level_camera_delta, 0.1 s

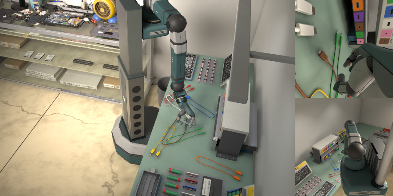R 212 1214 1035, -33 76 -56, 86 0 -51, 12, tips 17 28 106, 17 66 107, 6 43 74. Base. Camera 1255, 0 69 72, 100 0 0

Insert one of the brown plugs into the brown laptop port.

R501502502500500500501t500499500i499501500m500500501
